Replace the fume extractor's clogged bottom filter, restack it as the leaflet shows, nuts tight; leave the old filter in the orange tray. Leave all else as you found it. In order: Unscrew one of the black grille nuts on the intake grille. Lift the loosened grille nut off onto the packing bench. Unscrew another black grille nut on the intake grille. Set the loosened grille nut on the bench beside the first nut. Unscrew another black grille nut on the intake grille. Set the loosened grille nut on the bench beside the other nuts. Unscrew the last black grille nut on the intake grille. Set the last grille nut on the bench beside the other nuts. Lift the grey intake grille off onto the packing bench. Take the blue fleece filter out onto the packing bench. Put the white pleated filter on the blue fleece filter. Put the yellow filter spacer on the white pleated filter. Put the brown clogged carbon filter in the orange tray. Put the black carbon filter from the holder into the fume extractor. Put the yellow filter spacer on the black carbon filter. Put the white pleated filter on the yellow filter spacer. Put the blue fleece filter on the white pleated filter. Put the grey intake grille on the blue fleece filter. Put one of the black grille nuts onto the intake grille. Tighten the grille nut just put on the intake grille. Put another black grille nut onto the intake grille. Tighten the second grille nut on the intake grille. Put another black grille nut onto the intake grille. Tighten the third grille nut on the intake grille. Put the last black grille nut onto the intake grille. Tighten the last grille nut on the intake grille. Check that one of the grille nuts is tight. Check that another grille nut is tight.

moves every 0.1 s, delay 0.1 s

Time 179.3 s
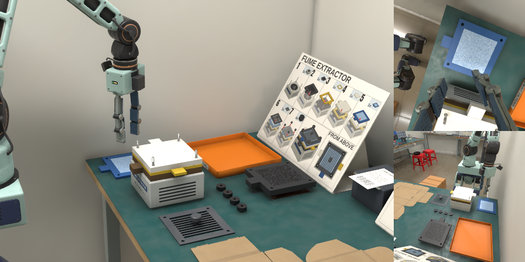C523 R456668650500600501559499581052e396547609

R535490488500531500500e509509513
R523501493499517499500
R511507497499507499500
R503507499
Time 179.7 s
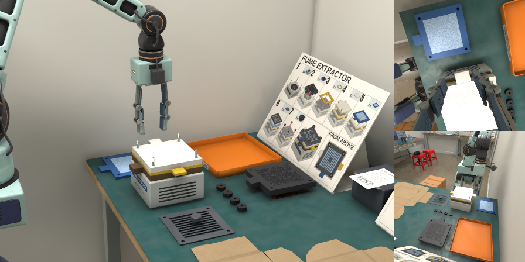C523 R471662645499600500591500542052e400551614

R500504500
hold
hold
R500509500
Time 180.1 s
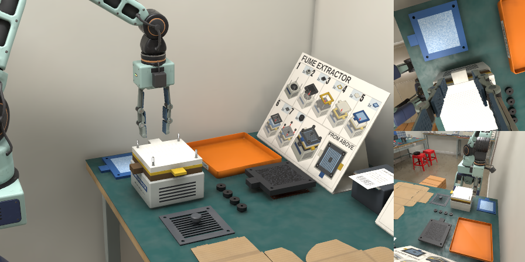C523 R472664644500600500591500541052e400552615

R501517500
R501517500
R500511499
R500506499
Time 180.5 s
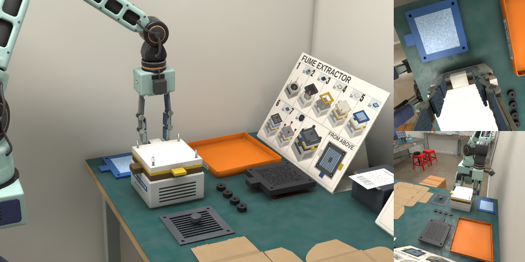C523 R472669645500600500591500541052e402553617

hold
hold
R500499500500500500468
hold
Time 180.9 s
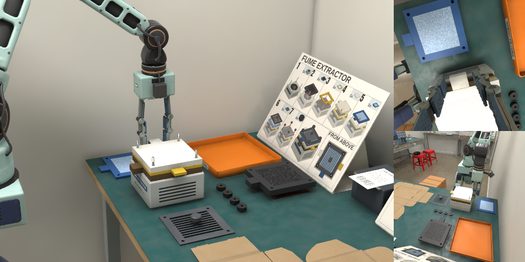C523 R472671644500600500591500541052e403554618

hold
hold
hold
hold
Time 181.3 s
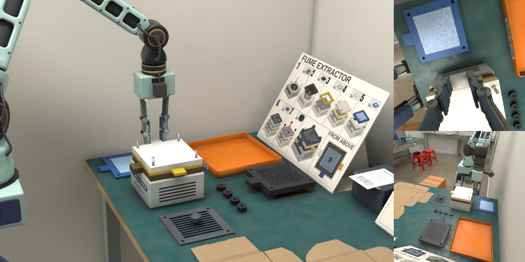C523 R472671644500600500591500541031e402554618

hold
hold
R500491500
R500480500
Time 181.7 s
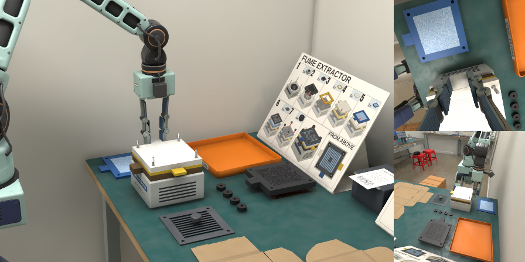C523 R472671644500600500591500541031e402554618

R499473500
R498471500500498500500
R489475503500487500500
R479481506500475500500
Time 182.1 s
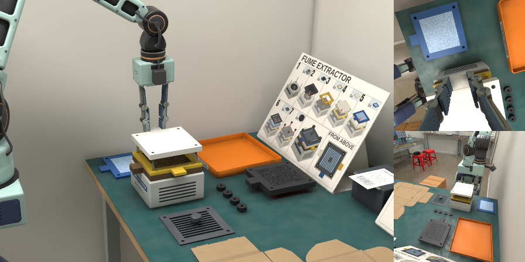C523 R472660644500600501591500542031e400550613

R472489509499466500500
R468495511499460500500
R467500511499458500500
R466501511500457500500
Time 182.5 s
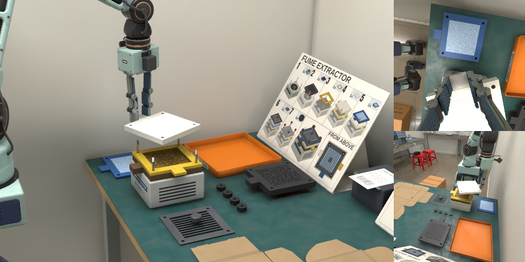C523 R461655648501600500561499579031e395545605

R466503511500458501500
R467505511500458501500
R469511510500458500500
R472518509500461500500
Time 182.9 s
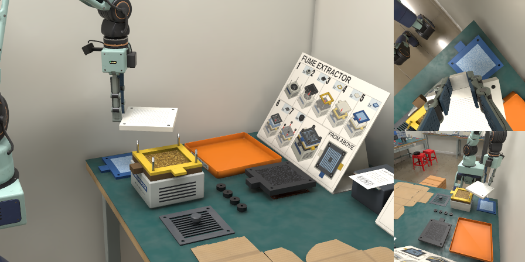C523 R446656653500600500499500600031e392542599

R478530508500475500500e497505514
R483542506500489500500
R490550504
R497554501
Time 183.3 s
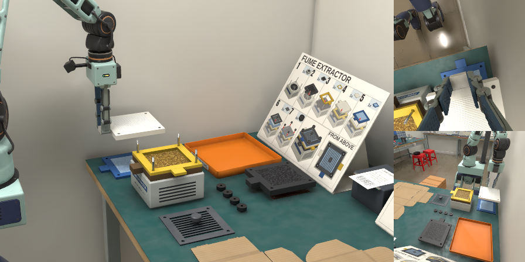C523 R436669657500600500460500591031e391544604

R501549500
R501540500
R500526500
R500513500
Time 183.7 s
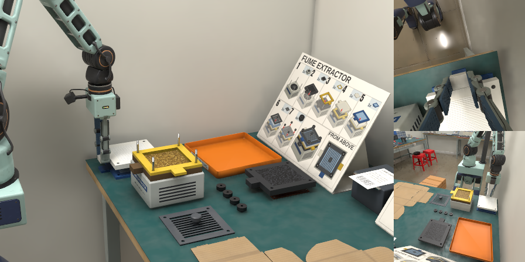C523 R435690657499600500459500591031e396552617

R500505500
hold
hold
R500500500500500500521
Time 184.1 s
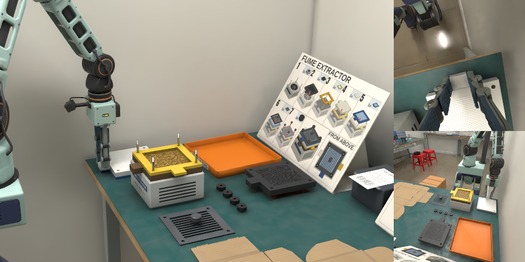C523 R435694657500600500460500592031e397554619

hold
hold
hold
hold
